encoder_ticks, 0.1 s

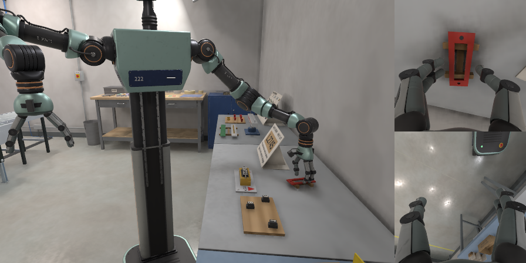R joints -16 107 123 -85 68 125, 384 -403 319, 0 0 -100, 0 100 0, 126, tips 0 -75 146, 12 74 147, -12 74 147. L joints 8 43 62 44 -78 -30, 413 576 40, 0 0 -100, -98 19 0, 58, tips 0 38 145, 12 -37 147, -12 -37 146. Torso joints 891. Base. Camera 1158 -240 534, -89 37 -27, 38 92 -1
1869,3260,3450,1082,2820,3465,126,0,-75,146,12,74,147,-12,74,147,2135,2541,2759,2551,1166,1708,58,0,38,145,12,-37,147,-12,-37,146,891,0,0,2048

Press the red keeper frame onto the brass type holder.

1870,3259,3451,1081,2821,3465,126,0,-75,146,12,74,147,-12,74,147,2148,2523,2725,2534,1186,1692,49,0,31,144,12,-31,146,-12,-32,146,891,0,0,2048
